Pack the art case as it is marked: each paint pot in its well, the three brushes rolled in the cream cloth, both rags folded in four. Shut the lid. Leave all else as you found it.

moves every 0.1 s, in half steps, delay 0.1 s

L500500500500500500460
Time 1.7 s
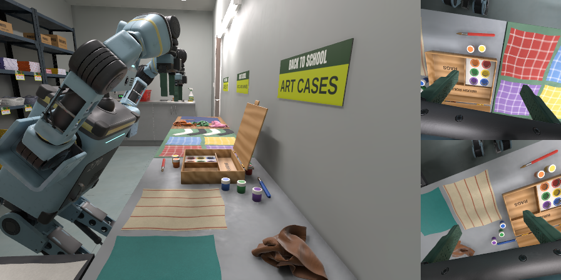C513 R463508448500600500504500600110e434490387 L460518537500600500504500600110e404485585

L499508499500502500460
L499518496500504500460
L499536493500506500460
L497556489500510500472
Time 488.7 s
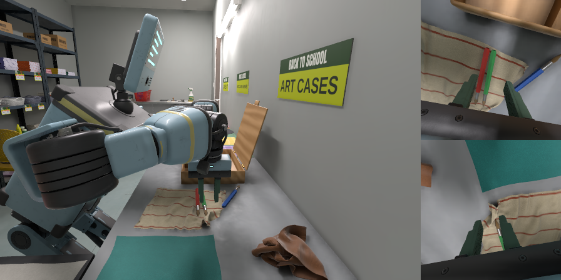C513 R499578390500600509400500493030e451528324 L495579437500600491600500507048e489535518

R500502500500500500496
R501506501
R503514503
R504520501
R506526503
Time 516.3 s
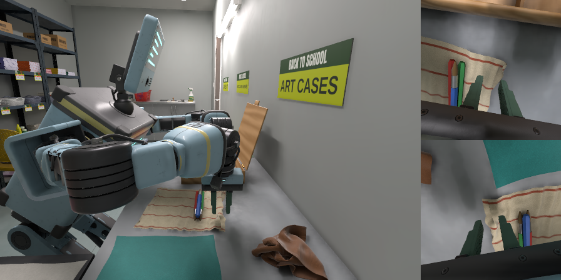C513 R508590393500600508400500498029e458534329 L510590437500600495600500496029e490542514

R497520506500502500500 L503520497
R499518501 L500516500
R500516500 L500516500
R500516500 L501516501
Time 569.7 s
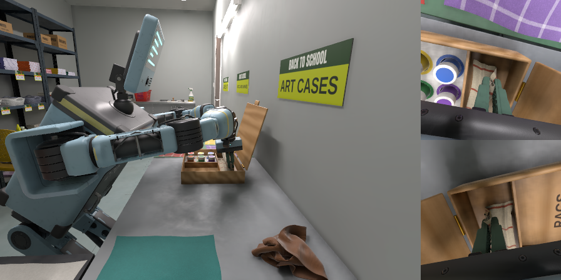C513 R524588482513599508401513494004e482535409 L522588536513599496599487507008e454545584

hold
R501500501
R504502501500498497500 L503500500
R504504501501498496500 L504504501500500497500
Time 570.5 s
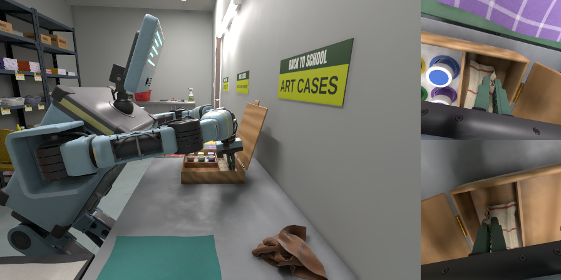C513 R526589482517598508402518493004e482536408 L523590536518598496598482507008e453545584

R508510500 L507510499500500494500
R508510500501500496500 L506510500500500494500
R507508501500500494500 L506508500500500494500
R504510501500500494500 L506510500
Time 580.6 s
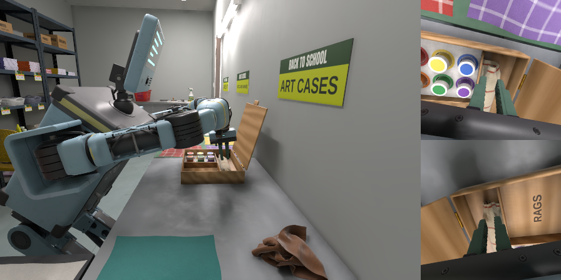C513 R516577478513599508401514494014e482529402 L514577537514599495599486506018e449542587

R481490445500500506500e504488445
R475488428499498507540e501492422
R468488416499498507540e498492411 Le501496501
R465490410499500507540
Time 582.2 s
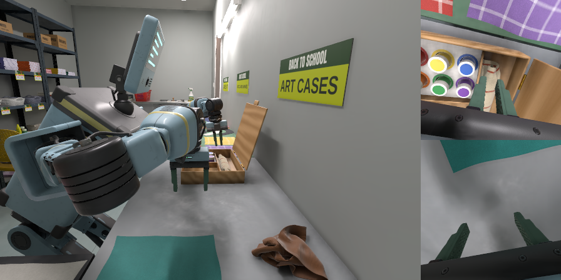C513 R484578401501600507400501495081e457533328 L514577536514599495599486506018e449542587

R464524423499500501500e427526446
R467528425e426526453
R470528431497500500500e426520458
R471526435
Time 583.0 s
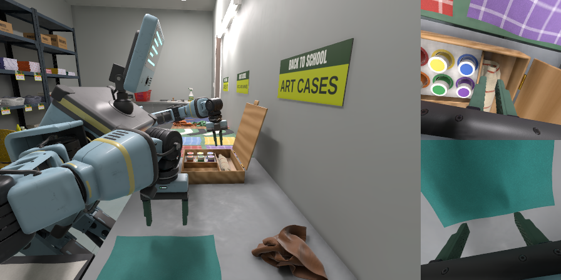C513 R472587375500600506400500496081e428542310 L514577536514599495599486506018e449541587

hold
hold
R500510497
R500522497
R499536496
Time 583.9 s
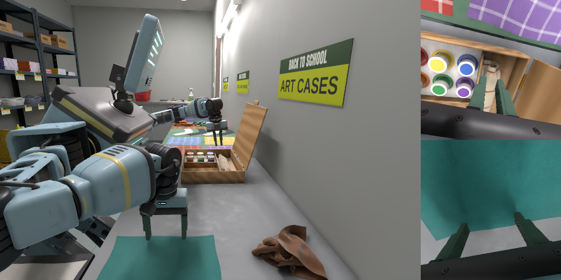C513 R472597374500600506400500496081e426545309 L514577536514599495599486506018e449541587

R500510500
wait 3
R500500500
R500502500
R500504500
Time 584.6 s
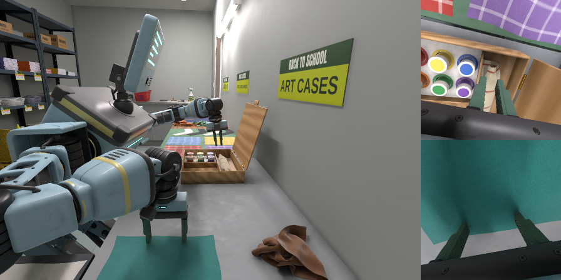C513 R472598374500600506400500496081e425546309 L514577537514599495599486506018e449541587

R500504500499500501500
hold
hold
hold
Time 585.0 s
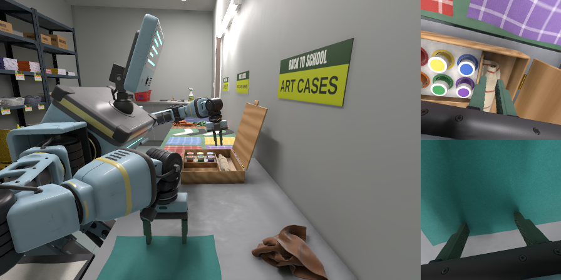C513 R472599374499600505400500496081e426546309 L514577537514599495599486506018e449541587

R500502500
R500504500
R499504501
R500506500
hold
R499504501
R500504506
R502504510
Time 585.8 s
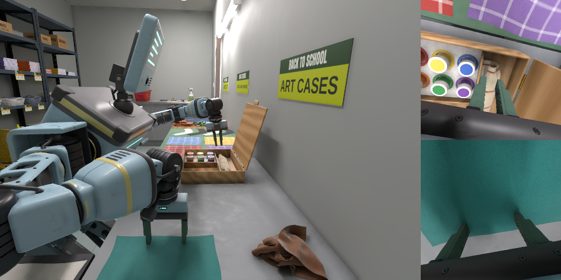C513 R472599374499600505400499496081e426546309 L514577537514599495599486506018e449541587

R500504517
R500504523501500499500
R500504525
R502504527
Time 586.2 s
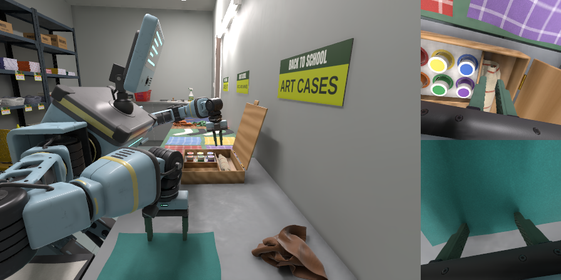C513 R472599378499600505400499496081e429546310 L514577537514599495599486506018e449541587

R502504530
R503502531
R503502534
R505502538
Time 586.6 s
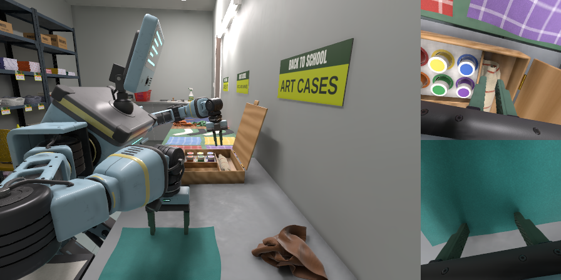C513 R472599384499600505400499496081e435546312 L514577537514599495599486506018e449541587

R506502542501500499500
R509502545
R509502545
R508502547
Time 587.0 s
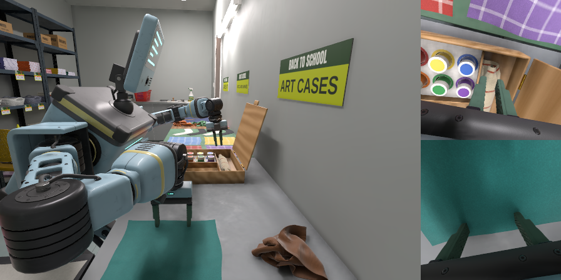C513 R473599393499600505400500496081e444546317 L514577537514599495599486506018e449541587

R508502547
R509502545
R509502545501498499500
R508502547
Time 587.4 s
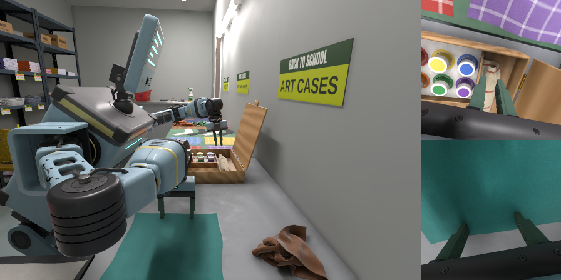C513 R475599403500600505400500495081e454546324 L514577537514599495599486506018e449541587

R508502547
R509502545
R509502545
R509502545
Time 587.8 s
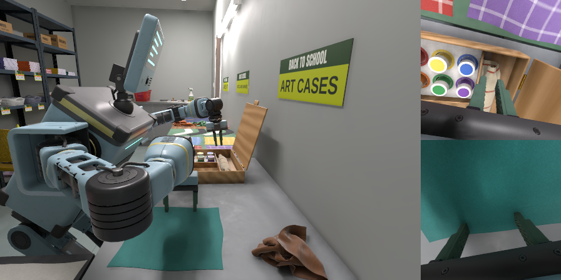C513 R476599412500600505400500495081e463546332 L514577537514599495599486506018e449541587

R508502547
R508502547
R508502544
R506502540
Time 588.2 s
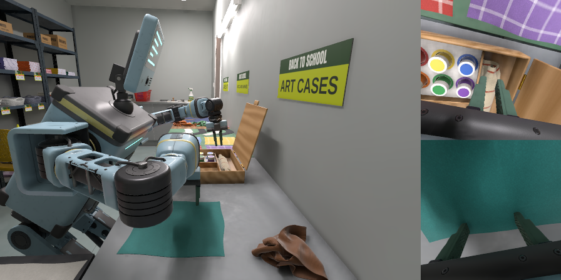C513 R478599422500600505400500495081e470547341 L514577537514599495599486506018e449541587

R506502531
R504502521500498500500
hold
R501502504501500499500
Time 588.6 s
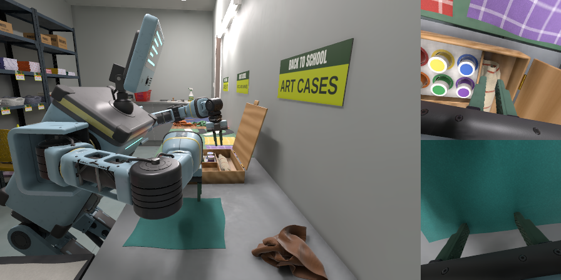C513 R479599428499600505400500494081e474547348 L514577537514599495599486506018e449541587

hold
hold
R501496499 L497498492500500500512
R501488496 L494496480500500503500
R500480492 L488492463
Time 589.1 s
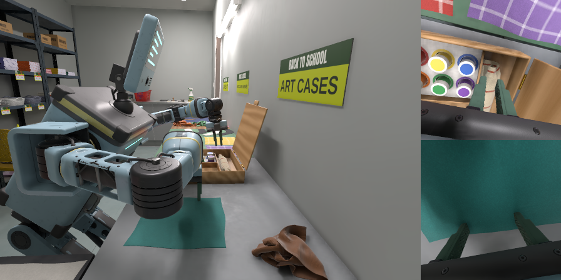C513 R479599428500600505400500494081e474547348 L514577536514599495599486507021e449541587

R500474486500500500460 L482490449501500504500
R501474476500500500460 L477492432500500506500
R501478467500500500460 L472496420500498506500e539488471
R502482460500500500465 L468500410500500506500e543484467
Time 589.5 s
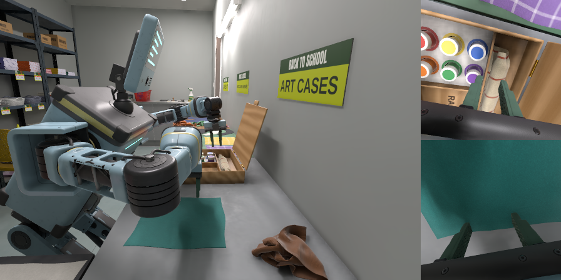C513 R479594425500600505400500494064e472544345 L510575525511599495599490507030e455540583

R502484455 L465500404499500504500
R501488453 L465502401499500504500
R502488455 L466502403499500504500
R502488455 L466504403500500506500e553488440
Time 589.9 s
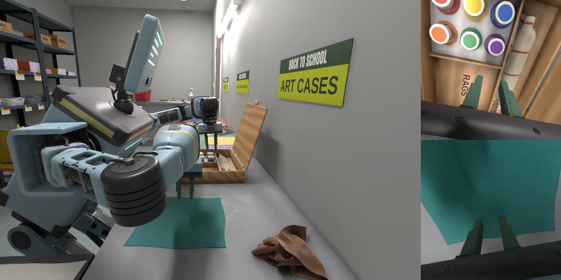C513 R480590415500600505400500494029e466543336 L503575504507600495600493507030e465537574

R502488455500498500500 L466502403e552484433
R502488452 L465502401499500504500e550486426
R502486452 L466502403499500504500e544486420
R502488455 L468502404499500504500e540486416
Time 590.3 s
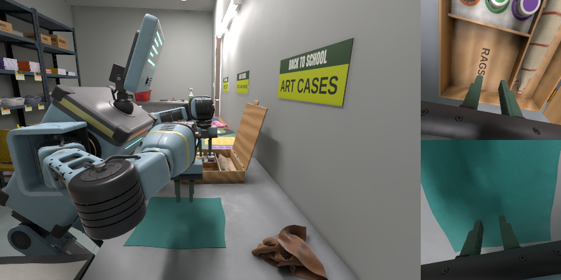C513 R480587404500600506400500493029e457543326 L494576479503600495600497507030e479533554

R502490455 L468504404499500504500e536488415
R502492455 L471510410
R502496455 L475514414500500503500
R501502456 L478520420
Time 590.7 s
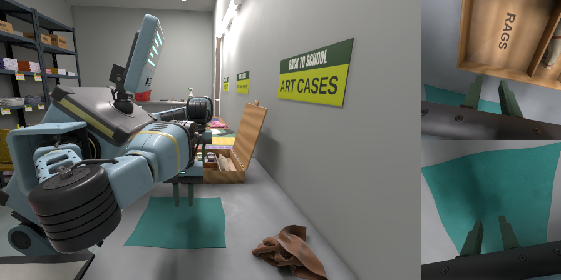C513 R481585395500600506400500493029e451543321 L489577461501600495600499507030e485532540

R502504458 L479524421
R502504458 L481524422
R501504459499500499500 L481524425e506500428
R501504459e464498482 L481524428e505504432
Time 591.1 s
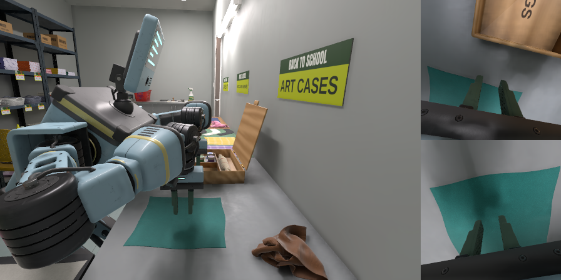C513 R481586385500600506400500493029e443544316 L484582443500600495600501507030e489534522

R501504462e466496483 L484520434499500499500e501506434
R503504472 L488516449
R501502482 L493510468
L497506486
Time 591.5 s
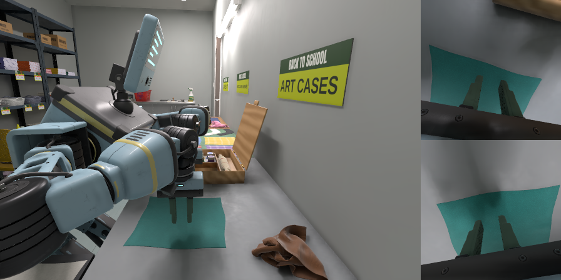C513 R481587377500600505400501493029e436544313 L480586429500600495600500507030e489534508

hold
R500500500
hold
R500502500
R496512499500502500500 L499510499500502500500
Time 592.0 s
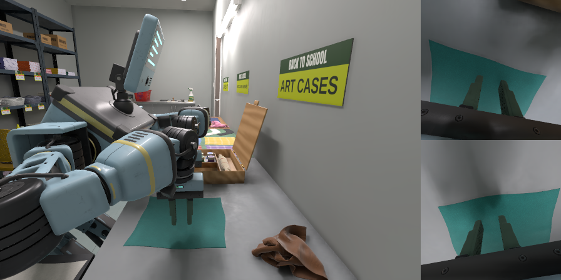C513 R481587376500600505400501493029e435544312 L480587427500600495600500507030e489535506

R491524497500504500500 L497522497500506500500
R486536495501508501500 L494536494500508500500
R483542495500508500500 L494542494500508500500
R487538496500506500500 L496538496500506500500
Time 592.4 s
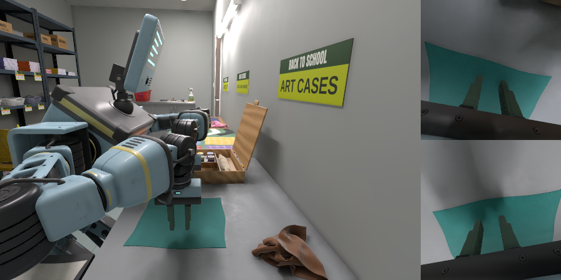C513 R480592376500600506400500497029e433546311 L479592426500600495600500504030e489537505

R494528497 L499528499
R496518499 L500518500500502500500
R499512499 L500510500
L500504500
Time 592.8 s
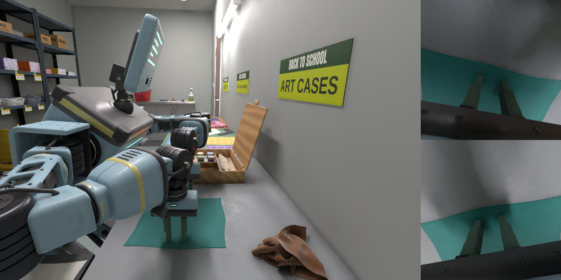C513 R478598375500600506400500499029e431548310 L479598426500600495600500500030e490541505

hold
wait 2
R500502500 L501502499
R500506500 L501506499
R499506501 L500506500
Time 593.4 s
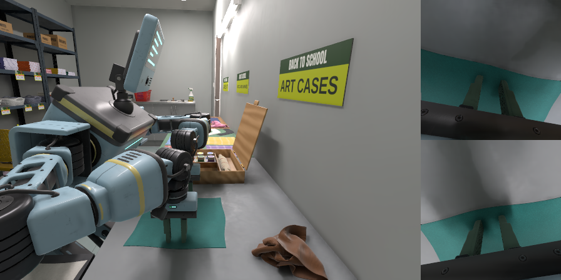C513 R478599375500600506400500499029e431548310 L479599426500600495600500500030e490542505

R499508501 L500506500
hold
R500506500499500501494 L500506500500500500493
hold
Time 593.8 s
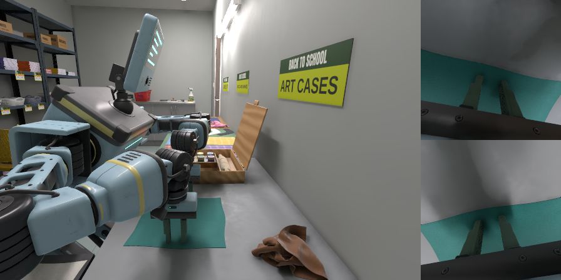C513 R478599375500600505400500499029e431548310 L479599426500600495600500500030e490542505

R500506500500500500494 L500506500500500500497
R501506501501500499497
hold
R500506500501500501490
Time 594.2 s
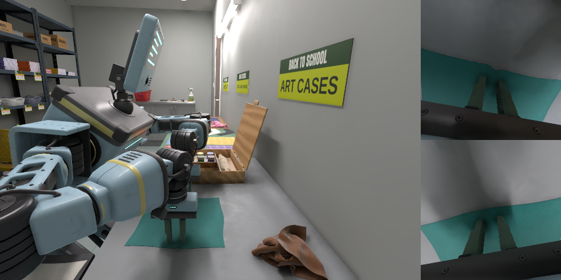C513 R478599375500600505400500499022e431548311 L479599426500600495600500500020e490542505

R500506500501500501495 L500506500500500500495
hold
R501506499500500500493 L500506500500500500492
R500506500500500500493 L500506500500500500492
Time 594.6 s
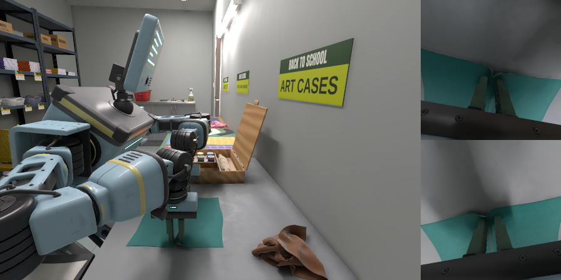C513 R478599375500600505400500499015e431549311 L479599426500600494600500500015e490542505

R500506500500500500494 L501506501500500500495
hold
R500508500
hold
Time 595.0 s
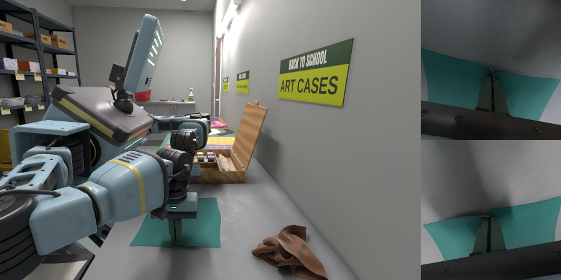C513 R478599375500600505400500499003e431549311 L479599425500600494600500500002e490542505

R500506500
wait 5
R500508500
hold
R500506500
hold
hold
hold
hold
R500508500
hold
R500506500
L501508501
hold
L501506501
hold
R500508500
hold
R500506500
hold
hold
hold
R500508500
L500508500
hold
R500506500 L501506501
hold
hold
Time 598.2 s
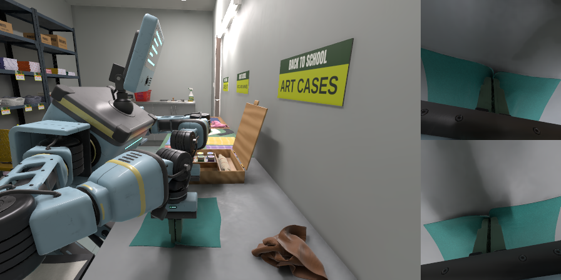C513 R478599375500600505400500499003e431549311 L479599425500600494600500500002e490542505

hold
hold
R500508500
hold
hold
R500506500 L500508500
hold
L501506501
hold
R500508500
hold
hold
R500506500
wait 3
R500502500 L500502500
R500496500 L500496500
R500484500 L500486500501498501500
R500472500 L499474501
R500464500 L497464503
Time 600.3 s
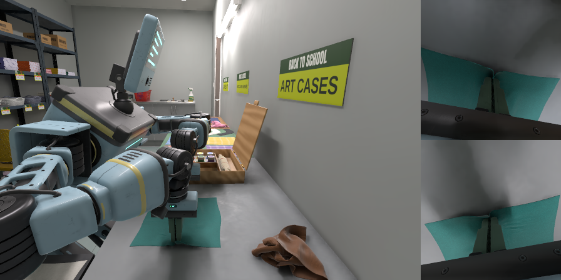C513 R478598375500600505400500499003e431548311 L479598425500600495600500501002e490542505

R499460501 L497460503
R499454504500498500500 L496456504503498500500
R497450506 L494450506503496500500
R496448504500498500500 L492448506500496500500
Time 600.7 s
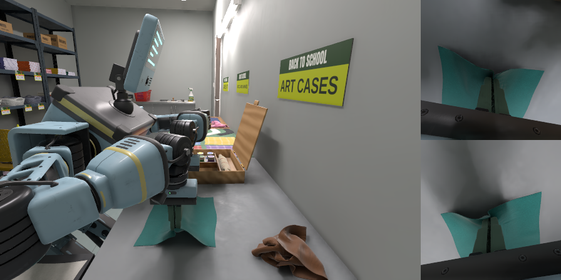C513 R478589376500600505400500499003e432546311 L478589426500600495600500502002e489537505

R494448506500496500500 L490448507
R494446509500496500500 L489448509500498500500
R493448510500496500500 L489448509500496500500e493464504
R492450509 L486450509500496500500
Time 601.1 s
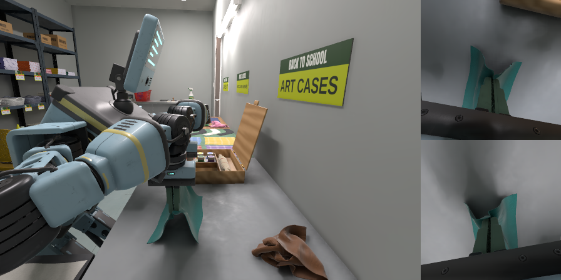C513 R476577377500600506400500496003e434542312 L476578427500600495600500504002e488531506

R492456509500496500500 L485454507500496500500
R493468507 L489468506
R496478504 L493480504501498501500
R497490503 L497490503
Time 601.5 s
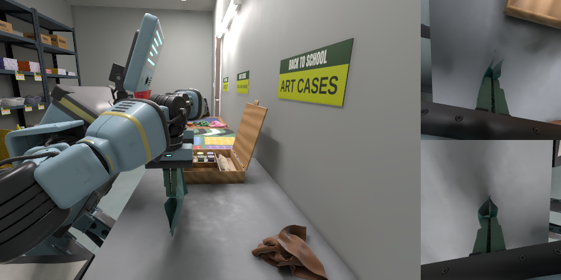C513 R475567379500600505400500494003e437539314 L473568429500600495600500506002e487525506

hold
R500500500 L500500500
hold
hold
